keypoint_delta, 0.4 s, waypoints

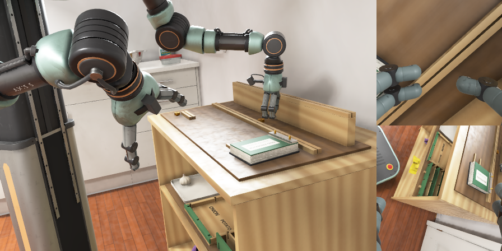R -78 180 610, 15 70 70, 58 -64 51, 126, tips 0 -75 146, 12 74 147, -12 74 147. L 246 314 1095, -3 99 11, 45 -8 89, 37, tips 0 27 130, 12 -27 131, -12 -26 131. Base. Camera 390, -3 28 96, 100 10 0

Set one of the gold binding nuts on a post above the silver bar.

R500500500 L501518606470503484531498480t500500500i500500500m500499500 B500500500
